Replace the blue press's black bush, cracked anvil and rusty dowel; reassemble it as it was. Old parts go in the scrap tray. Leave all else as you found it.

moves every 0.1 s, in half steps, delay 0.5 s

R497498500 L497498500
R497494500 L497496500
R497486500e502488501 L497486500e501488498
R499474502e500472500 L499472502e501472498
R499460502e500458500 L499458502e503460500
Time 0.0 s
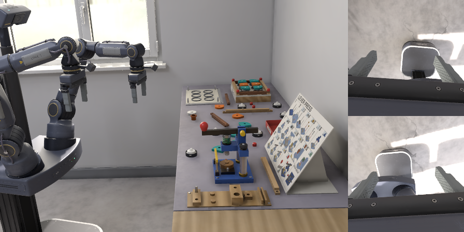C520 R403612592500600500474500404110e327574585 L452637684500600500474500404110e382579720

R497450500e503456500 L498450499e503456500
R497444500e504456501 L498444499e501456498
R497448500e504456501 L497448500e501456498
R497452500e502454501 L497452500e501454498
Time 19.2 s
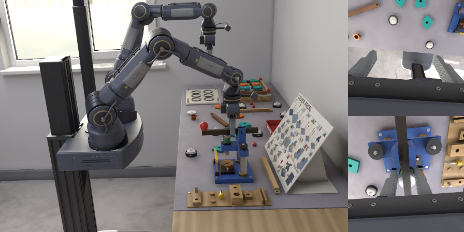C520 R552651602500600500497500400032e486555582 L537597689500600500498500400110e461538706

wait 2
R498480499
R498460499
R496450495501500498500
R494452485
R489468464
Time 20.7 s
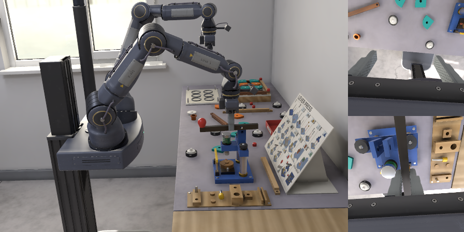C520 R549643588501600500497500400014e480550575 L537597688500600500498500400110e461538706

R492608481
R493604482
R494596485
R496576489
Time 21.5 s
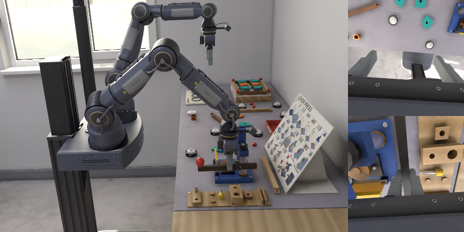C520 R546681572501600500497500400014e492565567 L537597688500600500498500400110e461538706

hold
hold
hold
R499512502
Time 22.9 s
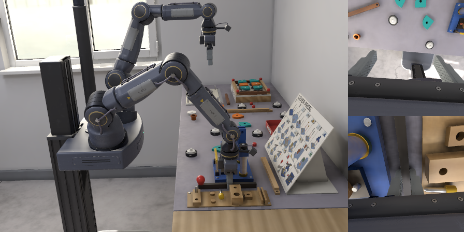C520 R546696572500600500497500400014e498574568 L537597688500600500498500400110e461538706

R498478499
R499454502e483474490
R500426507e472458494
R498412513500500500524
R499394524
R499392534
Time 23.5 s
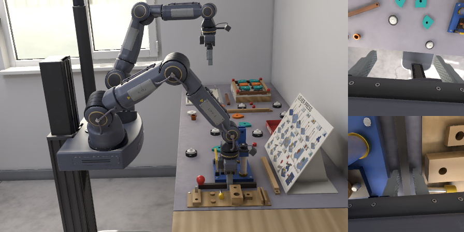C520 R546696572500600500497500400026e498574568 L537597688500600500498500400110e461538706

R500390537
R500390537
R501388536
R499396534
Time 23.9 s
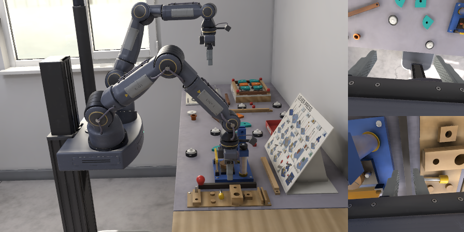C520 R546683573500600500497500400026e493566567 L537597688500600500498500400110e461539706

R499416534
R499440534
R500464537
R501478546
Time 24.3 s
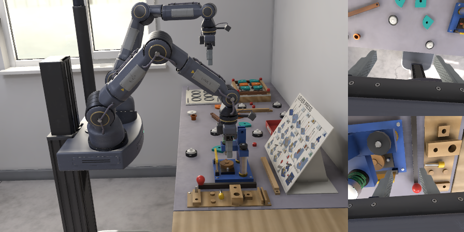C520 R546660580500600500497500400050e484555570 L537597688500600500498500400110e461539706

R500492560
R501504566
R498520549
R498530526
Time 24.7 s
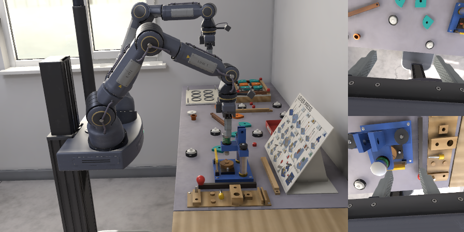C520 R546643587500600500497500400050e478549573 L537597688500600500498500400110e461539706

R497522508
hold
R498500499
hold
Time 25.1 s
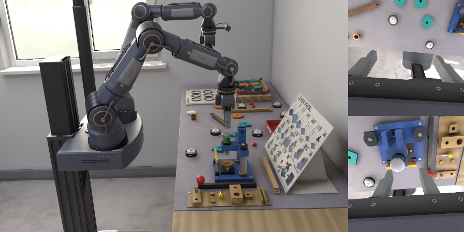C520 R547641598500600500497500400050e479549578 L537597688500600500498500400110e461539706

hold
hold
R498518499
R497536500
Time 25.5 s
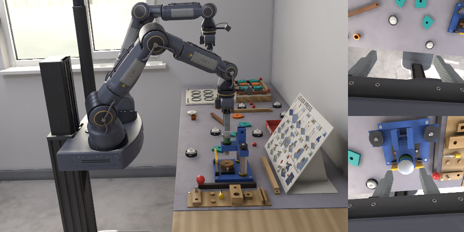C520 R547645602500600500497500400050e481550580 L537597688500600500498500400110e461539706

R497546500
R498538499
R498524499
hold
R497500500
R497498500500500500460
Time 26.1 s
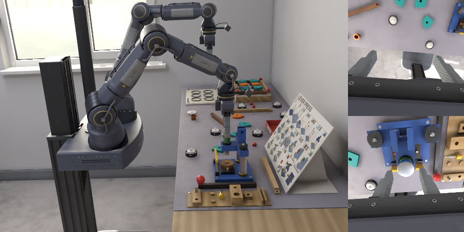C520 R547649602500600500497500400050e482551580 L537597689500600500498500400110e461539706

R497498500500500500460
R498498499500500500460
hold
R498498499500500500460
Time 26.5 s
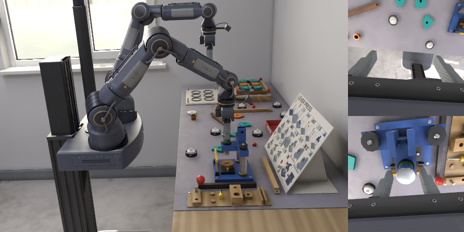C520 R547654602500600500497500400050e484553580 L537597688500600500498500400110e461539706

R497500500500500500490
R497500500500500500490
R497498500500500500490
hold
hold
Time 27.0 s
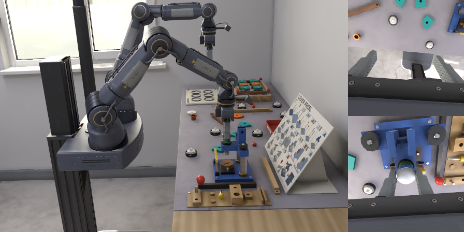C520 R547654602500600500497500400035e484553580 L537597689500600500498500400110e461539706

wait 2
R497480500
R498460499
R500432500
R498416499
R497408500
R497410498
R500434487501498498500
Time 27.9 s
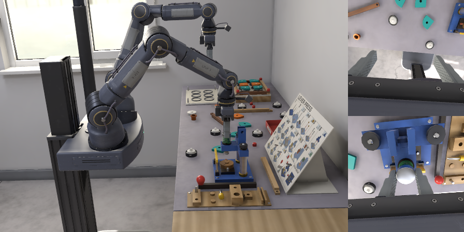C520 R547652602499600500497500400035e484553580 L538597688500600500498500400110e461539706

R500460470501496498500
R501484443500492500500
R501500423500488500500
R499518414500486500500
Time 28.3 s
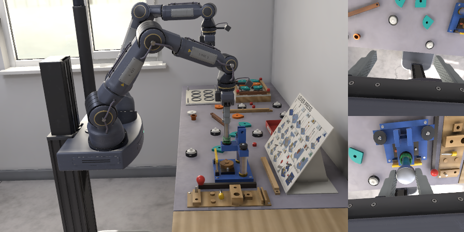C520 R547636602500600500497500400035e478548579 L537597688500600500498500400110e461539706

R499534414500486500500
R500550417500484500500
R500562410498484499500
R501568406498482499500
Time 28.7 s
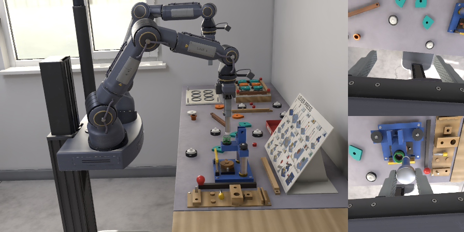C520 R547629594500600500501500400035e475546576 L537597689500600500498500400110e461539706

R499566404500482500500
R500564407500482500500
R499564412500484500500
R499558424498486499500
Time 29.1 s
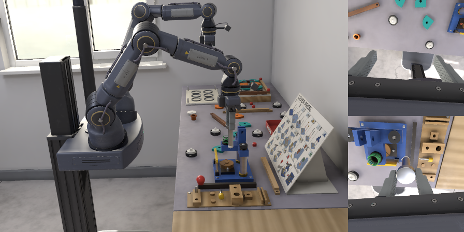C520 R548637576500600501512501401035e475548568 L537597688500600500498500400110e461539706

R499548442498488499500
R499542464
R499536484
R498522496500500500500
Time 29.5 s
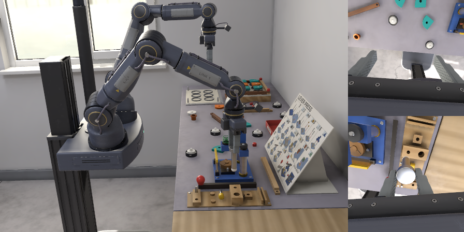C520 R549652557500600501525501403035e479554560 L537597688500600500498500400110e461539706

hold
hold
hold
hold
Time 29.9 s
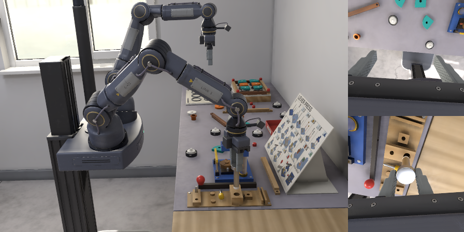C520 R549663546500600500531500405035e483560554 L537597688500600500498500400110e461539706

hold
R499496502
hold
R499496502
R499496502
hold
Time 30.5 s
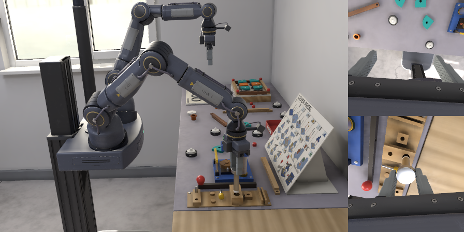C520 R549665546500600500531500405035e484562553 L537597688500600500498500400110e461539706

hold
R499508502
R500520500499498502500
R500530500
R499534502
R497532500
R497528500500500500511
R497514500
R497504500
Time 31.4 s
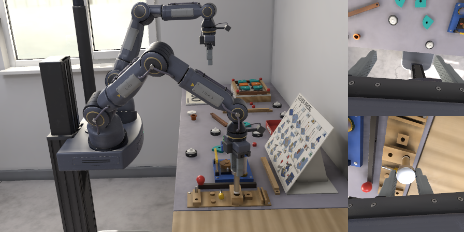C520 R549667546500600500532500405035e485563554 L537597688500600500498500400110e461539706

hold
hold
hold
hold
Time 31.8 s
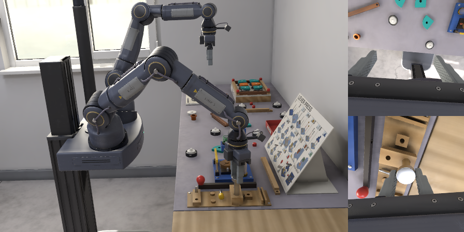C520 R549674546499600500532500405035e488567553 L537597688500600500498500400110e461539706

hold
hold
R498476503
R497450508
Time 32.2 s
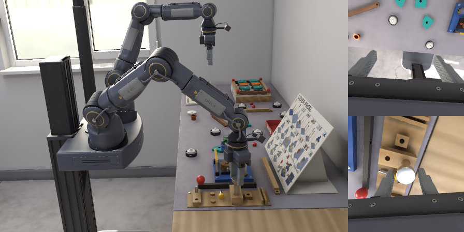C520 R549674546499600500532500405046e488567553 L537597688500600500498500400110e461539706

R499420522500496497500
R497402538500492500500
R497394553500488500500
R497396563500486500500
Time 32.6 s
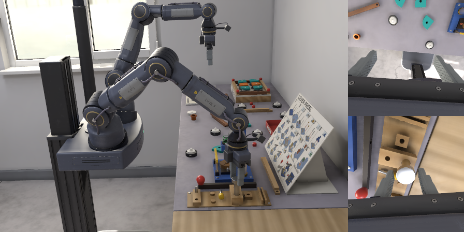C520 R549674546499600500532500405046e488567553 L537597688500600500498500400110e461539706

R495416576500486500500
R495438594500486500500
R494466611500486500500
R495490616500488500500
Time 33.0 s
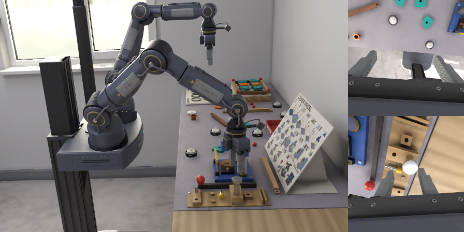C520 R549661550500600500534500406046e483560555 L537597688500600500498500400110e461539706

R494506618502488501500
R495512616502488501500
R495516604500490500500
R495518584500492500500
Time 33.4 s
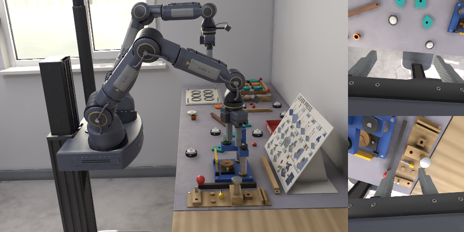C520 R548643565500600499544500410046e477551562 L537597688500600500498500400110e461539706

R495526554501494498500
R497532528
R497524508
hold
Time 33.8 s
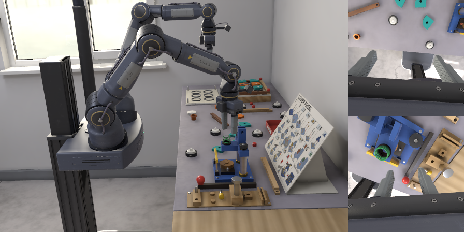C520 R548643589499600500551500414046e479550570 L537597688500600500498500400110e461539706

hold
hold
hold
hold
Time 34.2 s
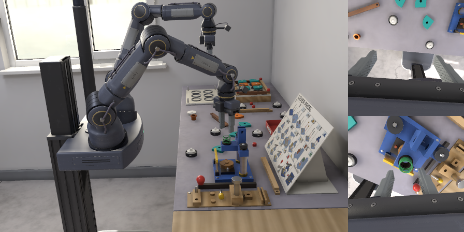C520 R547649602500600500555500416046e483553576 L537597689500600500498500400110e461539706

R498500499
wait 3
R498512499
R497526498
R497536498
R497534498
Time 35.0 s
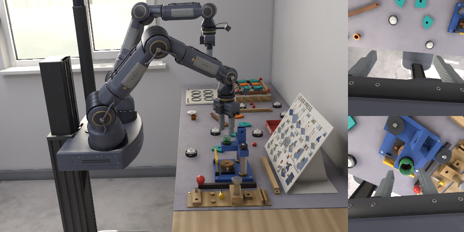C520 R547650602500600500555500416046e483553576 L537597688500600500498500400110e461539706

R498532499500498500500
R497528500
R497514500500500500500
hold
R498498499
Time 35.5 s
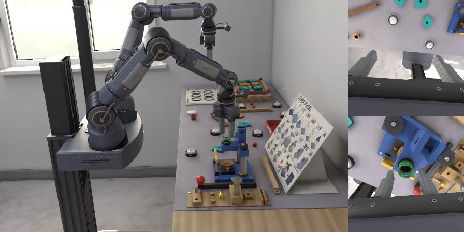C520 R547654601500600500555500416046e485554576 L537597688500600500498500400110e461539706

R498500499500500500497
R498500499
hold
hold
